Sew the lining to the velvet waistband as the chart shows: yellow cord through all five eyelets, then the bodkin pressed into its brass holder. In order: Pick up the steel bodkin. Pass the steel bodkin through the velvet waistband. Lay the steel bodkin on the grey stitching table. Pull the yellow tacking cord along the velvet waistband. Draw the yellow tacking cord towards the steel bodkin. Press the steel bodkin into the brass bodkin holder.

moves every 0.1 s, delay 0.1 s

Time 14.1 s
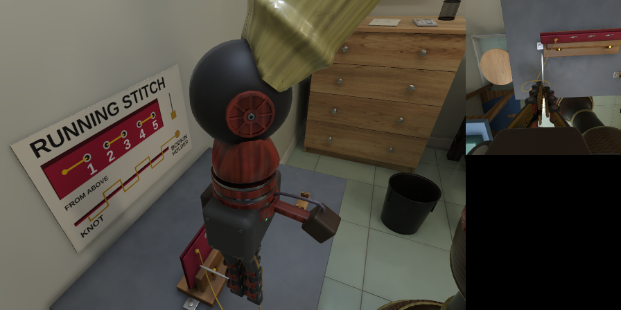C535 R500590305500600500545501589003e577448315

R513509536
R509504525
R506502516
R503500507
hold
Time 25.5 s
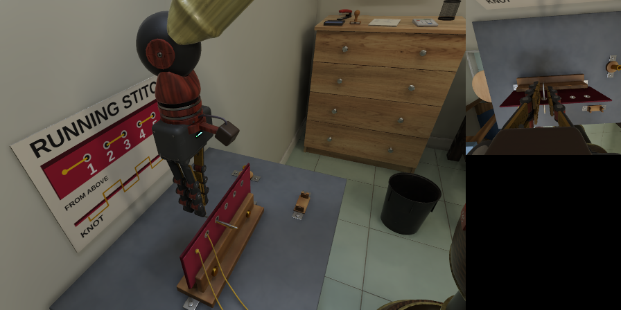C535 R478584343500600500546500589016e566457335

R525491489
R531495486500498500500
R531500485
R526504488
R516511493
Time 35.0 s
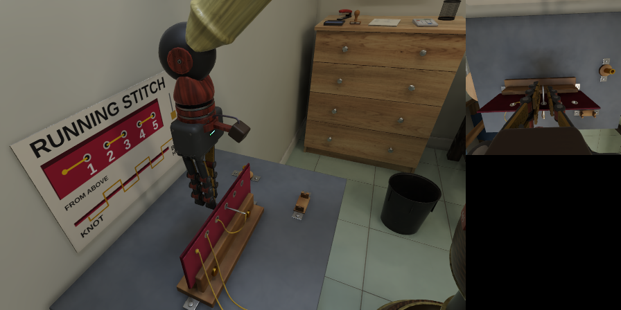C535 R481592352500600500544500590016e566460340

hold
hold
hold
R502498500500500500484
hold
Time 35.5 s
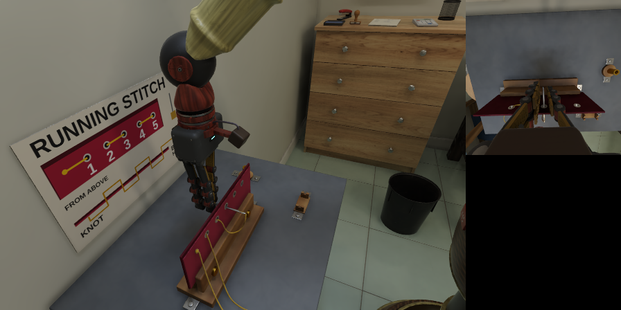C535 R481594352500600499544501590016e565462341

hold
hold
hold
hold
hold
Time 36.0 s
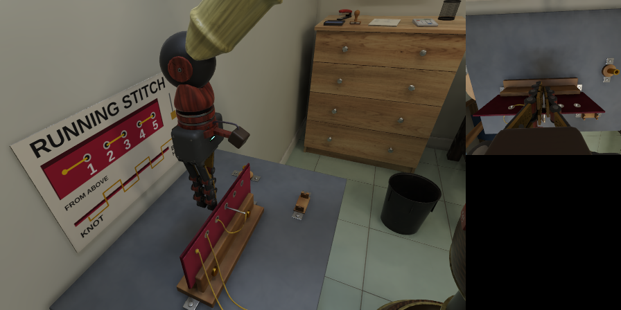C535 R481595352500600499544500590004e565462341

hold
hold
hold
hold
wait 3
R496498503500501500500
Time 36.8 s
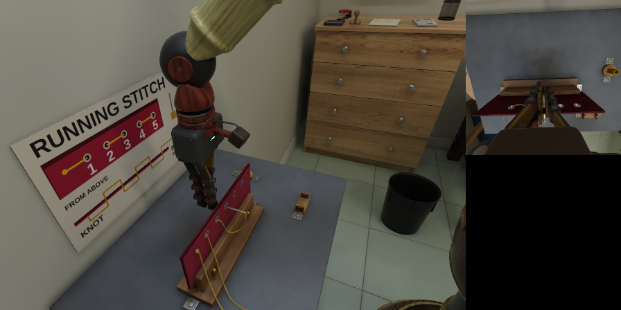C535 R481595352500600499544500590002e565462341

R490497506
R479497512500502500500
R472497515
R473497517
R480497517
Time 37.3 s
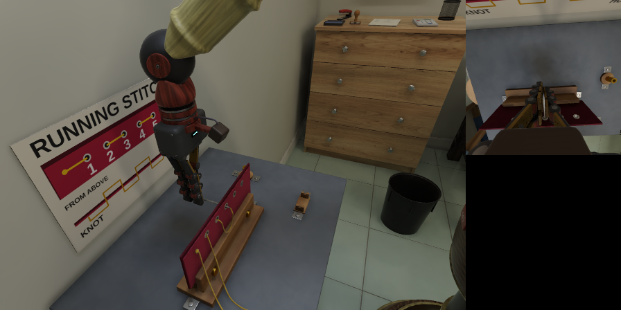C535 R471594357501600499546500589002e560467343

R493497520
R504497522
R511497520
R513498514
R514499505
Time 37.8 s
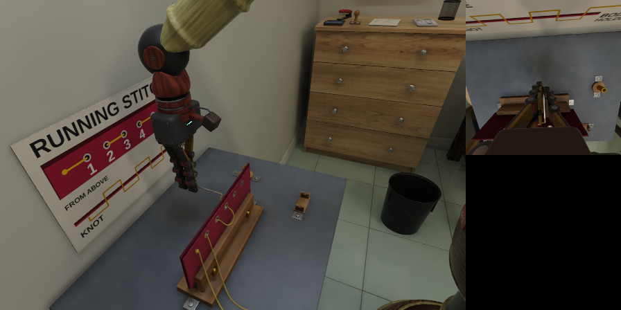C535 R471594367500600499546501589002e560470348

R514499497501500500500
R512498494
R510497495
hold
hold
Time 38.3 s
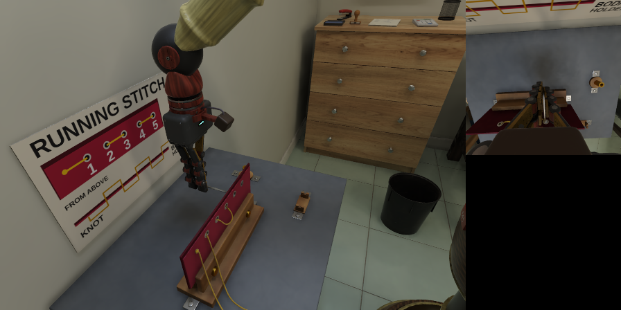C535 R475594365500600500546500589002e562466347

hold
hold
R502498500
hold
hold
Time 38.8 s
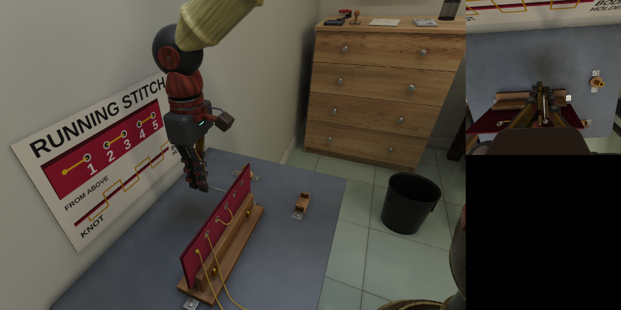C535 R475594366500600500546500589002e562466347

hold
R507498497
R513498494
R521498491
R523498489
R521499491
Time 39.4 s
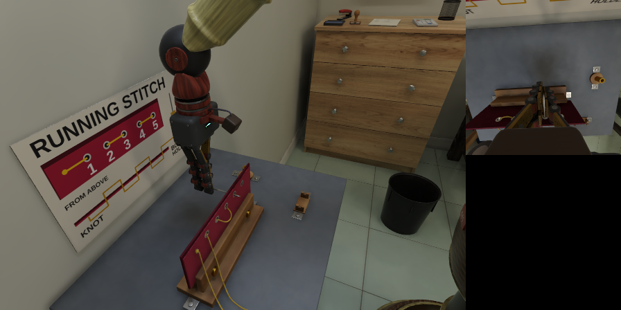C535 R481594363500600500546500589002e566462345

R514500494
R507500498
R503499499
hold
hold
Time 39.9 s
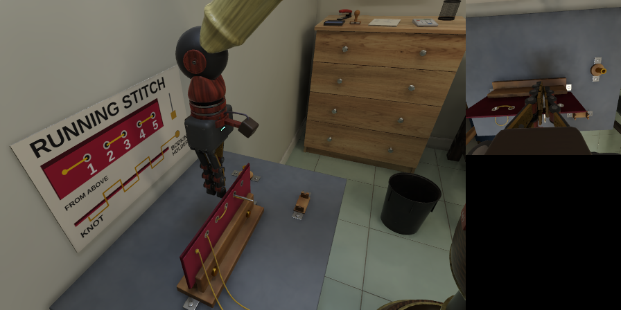C535 R485595361500600500546500589002e567460345

hold
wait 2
R502499500500500500510
hold
R502498500
hold
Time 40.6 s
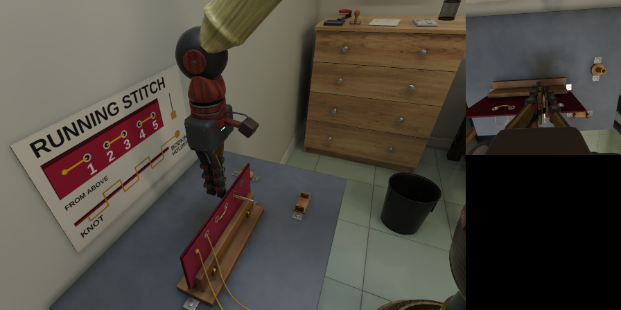C535 R485595361500600500546500589005e567460345

hold
hold
R501497500
R501493500
R501486500
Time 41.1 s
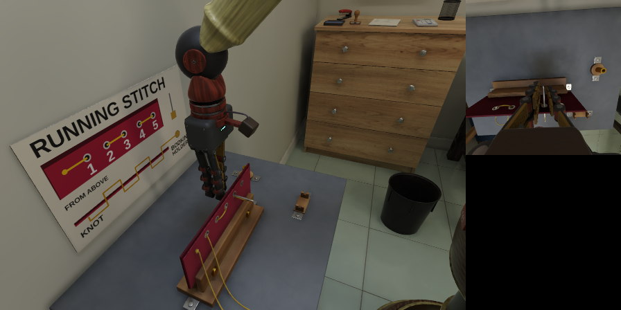C535 R485594361500600500546500589016e567460345

R502476500
R504471499
R510474497
R517483493
R527491487500499500500
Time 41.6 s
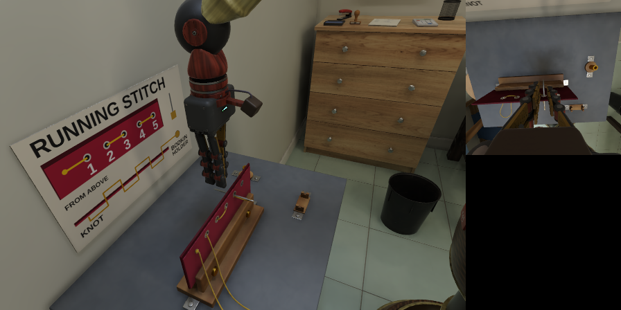C535 R488584360500600500546500589016e571454344

R534496483
R535500483499499500500
R529503487499499500500
R518510493
R510517496
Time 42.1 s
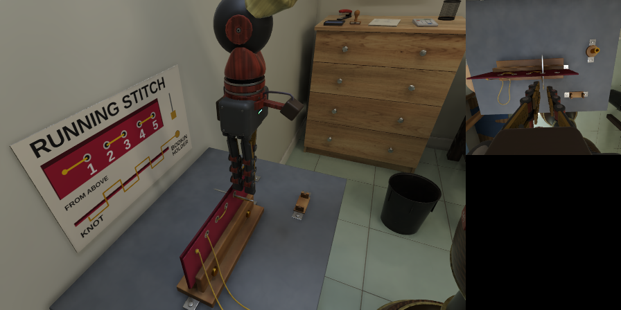C535 R502585352499600500544501590016e580445340

R504517499500500499500
R502512500
hold
R503500500
hold
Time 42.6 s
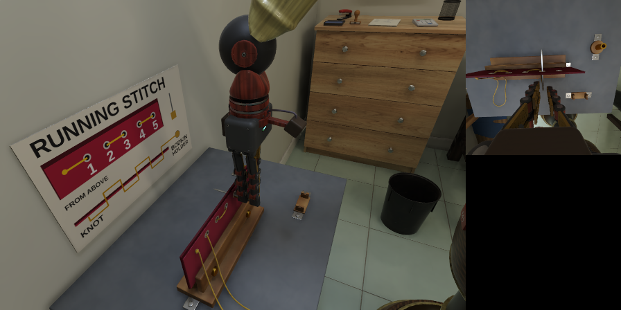C535 R503591352500600500544500590016e578448340

hold
hold
R501503500
R501507500
R502509500
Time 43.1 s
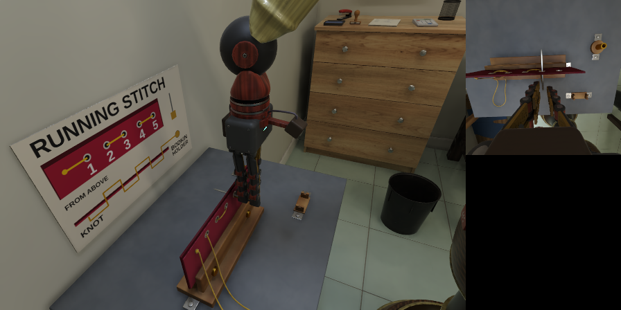C535 R503592352500600500545500590016e577449340

R501507500
hold
R501500500
hold
R502498500500500500484
hold
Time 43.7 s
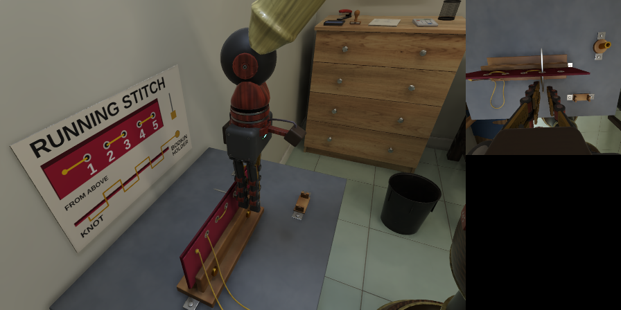C535 R503595352500600500544500590016e576450340

hold
hold
hold
hold
hold
hold
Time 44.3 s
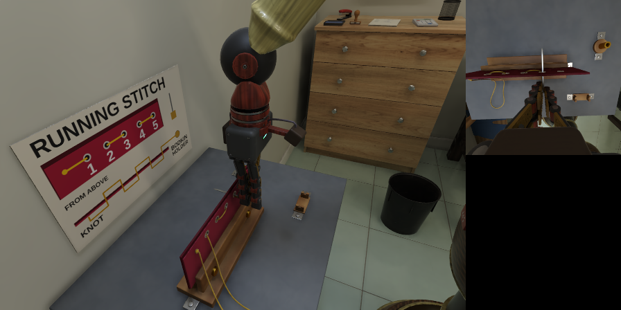C535 R503595352500600500544500590003e576450340

hold
hold
hold
hold
R507498497
R515498494500499501500
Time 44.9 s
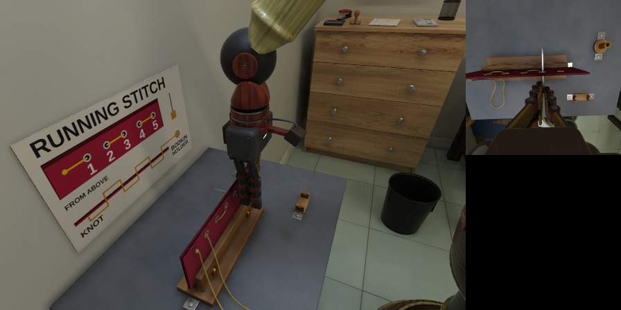C535 R503595352500600500545500590002e577450340

R527497488
R535496484500500501500
R535497486
R530498493
R522499506500500499500
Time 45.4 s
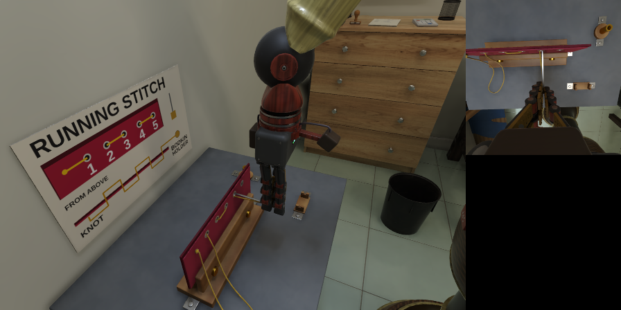C535 R515594346498600500544500590002e584444337

R517498517
R512498519
R508498515
hold
R502498502
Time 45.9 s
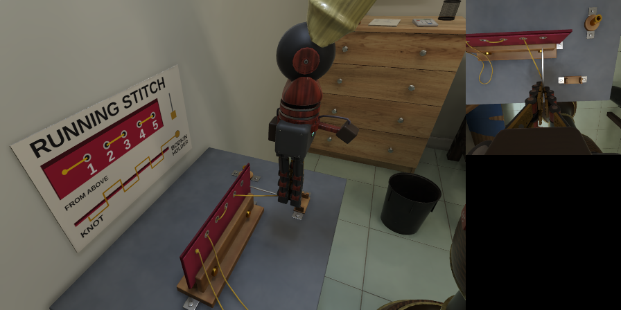C535 R523594353499600500544500590002e587442341

hold
hold
hold
hold
R498498502500499500500
R494498504500498500500
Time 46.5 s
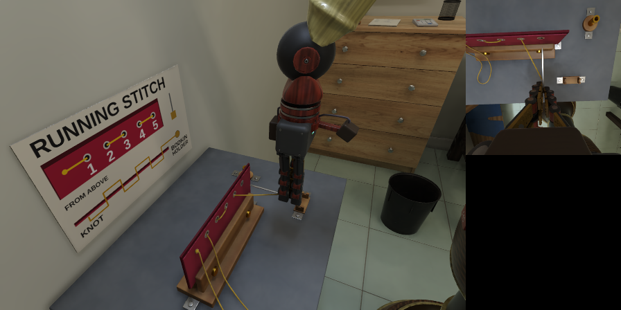C535 R523594353499600500544500590002e587442340

R490498506
R488498507
R487499508
R485499509
R482499510
